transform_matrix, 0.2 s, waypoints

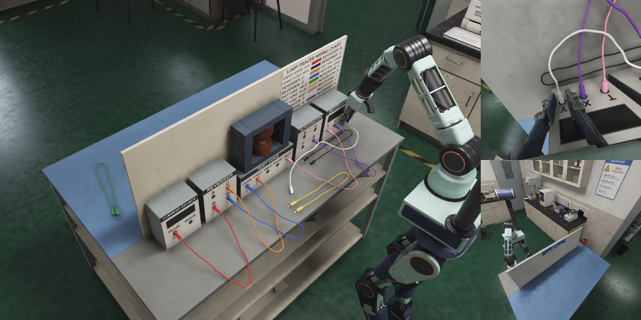R 571 -209 905, 28 0 -96, 4 100 1, 24. Base. Camera -155 1162 2096, 51 -49 -70, -69 -72 0
matrix: -0.960 0.037 0.278 0.571 0.038 0.999 -0.004 -0.209 -0.278 0.007 -0.960 0.905; gripper: 0.024
base: 0.000 0.000 0.000

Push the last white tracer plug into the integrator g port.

matrix: -0.960 0.020 0.279 0.566 0.021 1.000 0.001 -0.205 -0.279 0.007 -0.960 0.922
